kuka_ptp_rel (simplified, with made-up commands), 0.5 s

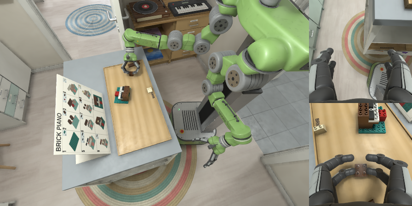R joints 11 17 60 18 83 -123 41, 594 -136 37, 4 64 -77, 100 -6 0, 24, tips 18 -21 131, 18 19 130, -18 21 131, -18 -20 131. L joints 100 -66 66 105 74 -121 54, 168 421 -10, 52 16 -84, 27 -96 -2, 126, tips 18 74 147, 18 -74 147, -18 -74 147, -18 74 147. Torso joints 635. Base. Camera 451 547 835, -2 -48 -88, -100 4 1

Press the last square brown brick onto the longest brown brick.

R: PTP_REL {A1 -0.04, A2 -0.06, A3 1.63, A4 -0.55, A5 0.83, A6 -1.20, A7 1.42}
R: GRIP(5.5)
R: SET_thumb({thumb_x 0.0, thumb_y 5.5, thumb_z -4.1})
R: SET_index({index_x 0.0, index_y -10.3, index_z -5.3})
R: SET_middle({middle_x 0.0, middle_y -12.9, middle_z -6.9})
R: SET_ring({ring_x 0.0, ring_y 12.3, ring_z -6.9})
